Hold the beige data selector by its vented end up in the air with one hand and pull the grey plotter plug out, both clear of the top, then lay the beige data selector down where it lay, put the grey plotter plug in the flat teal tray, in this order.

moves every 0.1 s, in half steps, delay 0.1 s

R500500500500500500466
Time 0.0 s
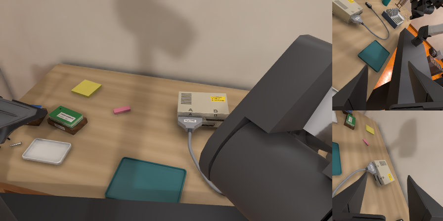C541 R539579348450533580550436558075 L435595356593536492517438423075

R494510506499494490500 L508504506507504502500
R488524514496484476500 L521510516520510503500
R480542522492470457500 L542518532538518508500
R474554531490460440500 L563526548556526509500
R470564538490454429500 L577532559569534511500
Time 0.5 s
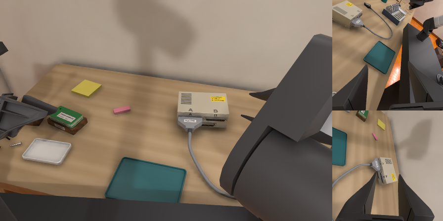C541 R536586352447550568521429568041 L443598362590542491509460409075

R470568541494452425500 L585536565573536510500
R470570543500450425500 L590538566578538511500
R468570545505450425500 L592540566579538510500
R468568548510452424500 L594538568581536505500
R468568548515454424500 L594538568581534503500
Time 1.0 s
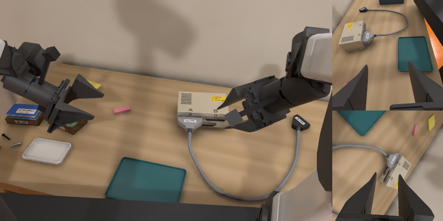C541 R528604363466580550448440561041 L465607379585553496480526406075

R468568550521456427500 L594534565581534503500
R465568553525456428500 L597530568582532501500
R464570555531458428500 L595530569582530498500
R462574556535458430500 L597534571582530496500
R467568549533464440500 L594540568578528494500
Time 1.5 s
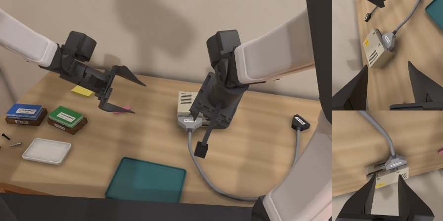C541 R519621377498577563405479523041 L488614396586550512460579454075

R471556539529472452500 L590542564572524491500
R480536525520482469500 L576540552561518491500
R490518510509492486500 L556532538544514494500
L535520522527510496500
L517510509513504499500
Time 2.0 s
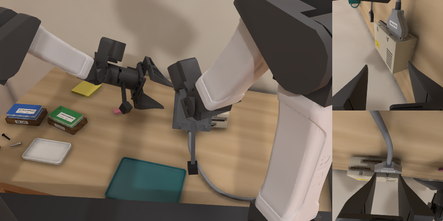C541 R515628383505567574400499508041 L505622408591537519463593501075

L504506501
hold
hold
R503512503500498497500
R503524511500496497500
R500536520500494497500
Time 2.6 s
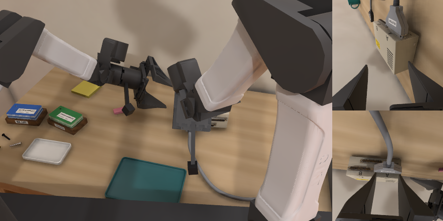C541 R515631385505567575400500506041 L505622409591536519463593502075

R500542525501494499500
R498534527
R498524521503498500500
R500512514
hold
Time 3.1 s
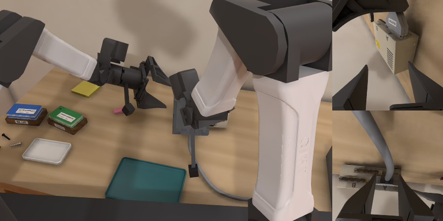C541 R515638389503566575400501504041 L505622409591536519463593502075

R500502503
R499502501500500500460
R500502503
hold
hold
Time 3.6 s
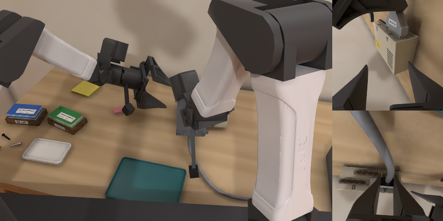C541 R515638389503566575400501504023 L505622409591536519463593502075

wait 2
R503490506503500509500
R506482506503500517500
R508470506504500530500
R511464506507502538500
R515460504506502544500
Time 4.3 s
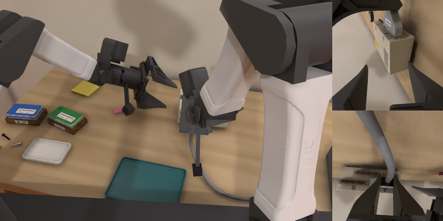C541 R517634389492565575401486502023 L505622409591536519463593502075

R517462506505504543500
R515468504504504538500
R513474504504504530500
R508484506503504520500
hold
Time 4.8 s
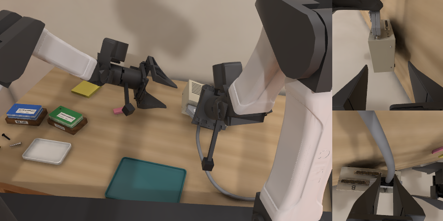C541 R520629388477560576407463501023 L505622409591536519463593502075

hold
hold
L518506499504500499500
L535506499509500497500
L554506501511500497500
L564508502511500497500
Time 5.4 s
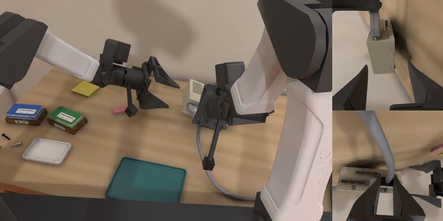C541 R520629388477560577407463502023 L509622408592534521464593506075

L569514508
L565520512
L552520513
L538518508499498501460
L523514503499500501460
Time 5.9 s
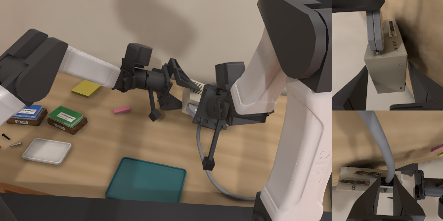C541 R520629388477560577407463502023 L524625411592532522465593510075

L510510499497500500460
L504506499499500499490
L501506499500500500490
L504508496500500500490
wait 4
R499484493 L503484489500500497500
R497472480 L505458476503500494500
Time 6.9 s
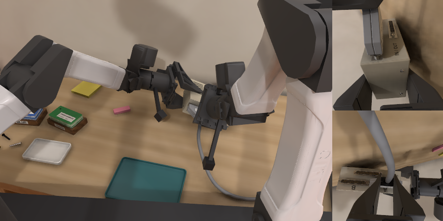C541 R521629388478560576407463502023 L526625410592532522465593510057

R496456465501502504500 L508422465507500490500
R498440463 L509382463514500483500
R498430466510502502500 L512344466522502476500
R498428472513500499500 L515318475527502471500
R499434479 L519312482530502468500
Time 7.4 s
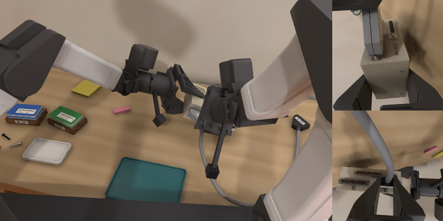C541 R520620375477563574408462504023 L525616398592534521464593507057

R499448484 L521318488530502465500
R500468492 L521340496
hold
L523366509
hold
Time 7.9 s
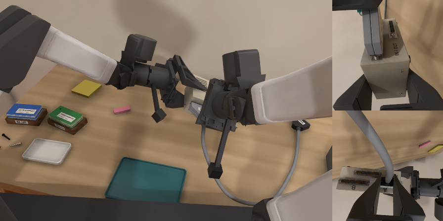C541 R520614372477561576407463502023 L525610395592532523465593509057

R499496501503500500500 L521364513
R492506480493490501500 L511348540530494465500
R485520453483480503500 L502330568534484464500
R478536423470470504500 L486318603540470461500
R473552395457464508500 L467306638544458460500
R468560378448464509500 L455296661547448460500
R464564368440470510500 L445288682550440460500
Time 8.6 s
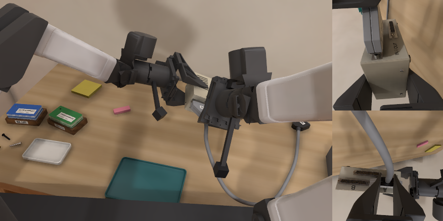C541 R521612370472561574407463495023 L524607397592531525465593510057

R474572361432486505500 L435276703556428457500
R484580354425500500500 L425266721560420456500
R488580353421506499500 L425266721560418456500
R489580354422504497500 L426270714557422456500
R486570368435492499500 L435276686553434457500
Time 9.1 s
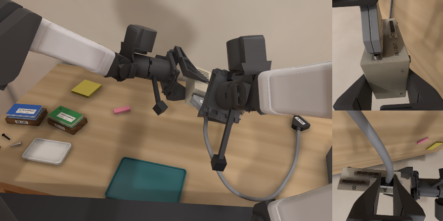C541 R519610367477569569408462507023 L523603403588532535463592510057

R491522436470490501500 L465288604544470457500
R493496479493492504500 L509308533
R493494490
L538332491
L531334495534508464500
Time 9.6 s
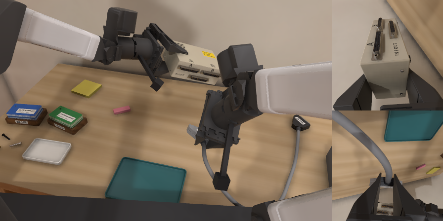C541 R518615356474580554407464508023 L514596420579527554462592509057

hold
L521334505
L521336505
R490498496503490500500 L527350502532510467500
R482504495506480497500 L535366499530516468500
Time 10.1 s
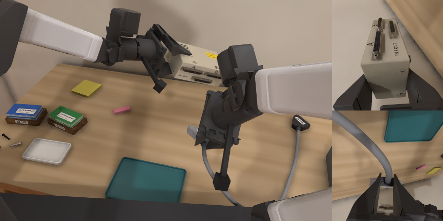C541 R517616355473580554406465505023 L515596418581528552462592509057

R470512492509466494500 L548392492524524471500
R461520491511454492500 L560422487520530475500
R454524487514446489500 L567448480517536478500
R452526488516444487500 L565462478516536482500
R452526488517442489500 L557464484514532483500
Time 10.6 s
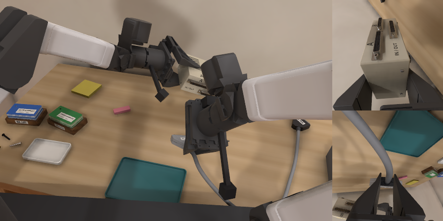C541 R508622352460578548410477463023 L525612412588535531460591511057

R452524488517442489500 L545456492513524482500
R451524487519442488500 L534446503516514479500
R451524489519442488500 L527438510517508478500
R453524489517444489500 L524432513517506478500
R458524488514448489500 L521446513514504480500
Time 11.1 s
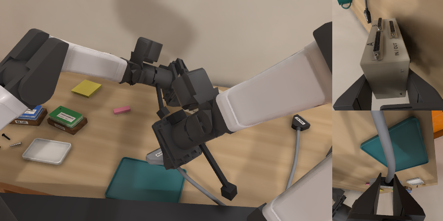C541 R498628349449578537434492426023 L526623410588540524457590510057

R465516492513456493500 L518458513513504482500
R472508500510468496500 L517464512513504485518
R480500505507482499500 L518464507
L514462512
hold
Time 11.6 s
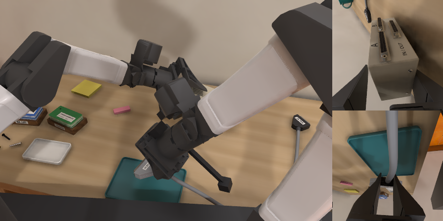C541 R493631347446579529452499412023 L527624411589538524459591510075

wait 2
L504458507510502493500
L497458508511504497500
L489474505510504499500
L480486511511502497500
L479488515
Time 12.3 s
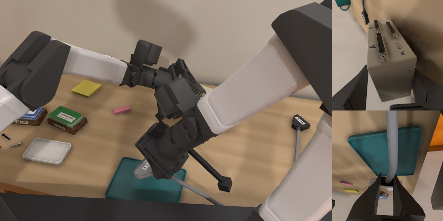C541 R493631347446579529452499412023 L524627410588542523455589511075

L481480518513502493500
L483470520513502490500
L483468520513500490500
L480476517509500494500
L476488512504498499500
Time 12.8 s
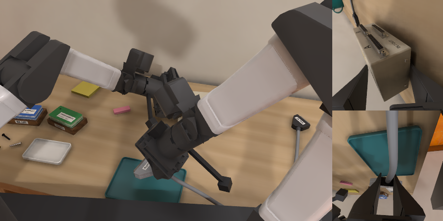C541 R493631347446579529452499412023 L518633411587543523454588512075

L467490509503498500500
L459490509500498500500
L460484511499498501500
L470480509
L486482503
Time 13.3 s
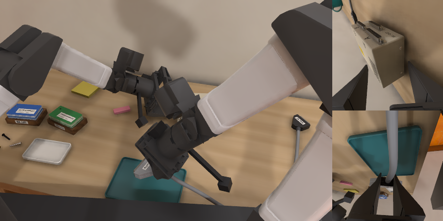C541 R493631347446579529452499412023 L510632412587544524453587511075

hold
hold
hold
R491512506 L494482497
R489530505 L487468496
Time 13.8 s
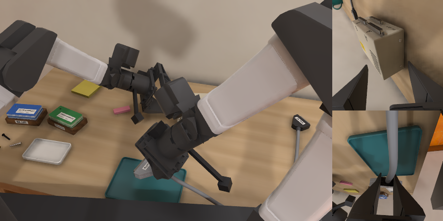C541 R493632348445579529452499412023 L508630412586544524453587511075

R490548504 L480452494
R490552504 L475442494
R494540503 L472438494
R497524503 L473440493
R497510503 L476448493
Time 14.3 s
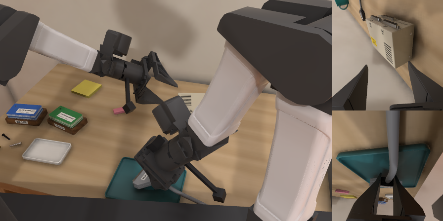C541 R492642348445578529452499412023 L503618411587544524453587511075

L480460494
L487476496
hold
hold
hold
R497500503503500500518
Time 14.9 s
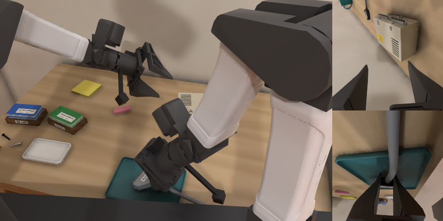C541 R491643348445578529453499412023 L500613410587544524453587511075

hold
hold
hold
R500492500
R501478499
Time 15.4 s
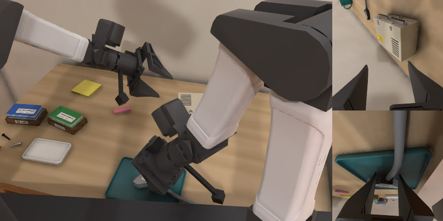C541 R491643348445578530453500412041 L500613410587544524453587511075

R504458499
R507438496
R511420495501500501534
R519410490
R521416488
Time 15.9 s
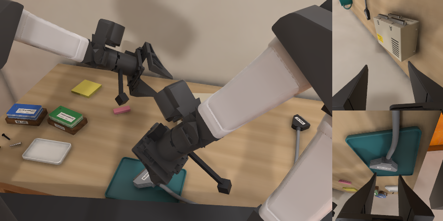C541 R494627346444577530452500412063 L500613410587544524453587511075

R520430489
R514452492
hold
hold
R499496501
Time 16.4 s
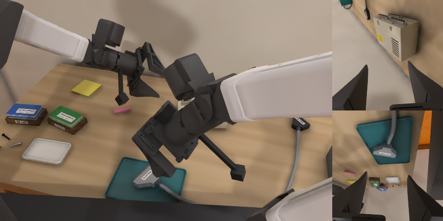C541 R497617345445578530452500412075 L500613410587544524453587511075

hold
hold
hold
hold
hold
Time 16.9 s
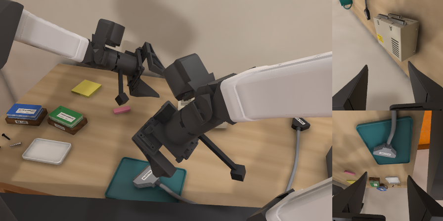C541 R497617345445578530452500412075 L500613410587544524453587511075

hold
hold
hold
hold
hold
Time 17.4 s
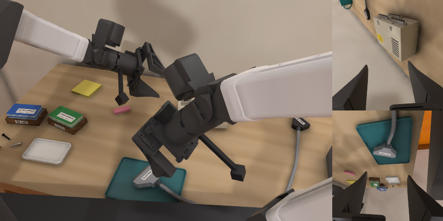C541 R497617345445578530452500412075 L500613410587544524453587511075

done
